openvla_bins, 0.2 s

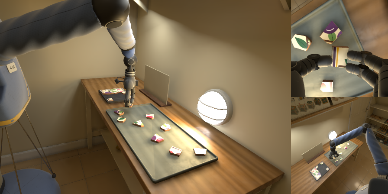R -101 45 1110, -7 93 36, 8 -36 93, 28, tips 0 -26 159, 15 24 160, -15 24 161. Base. Camera 519, 7 -93 -37

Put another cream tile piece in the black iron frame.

116 111 168 131 93 112 23 128 128 128 128 128 128 128 128 128 128 128 128
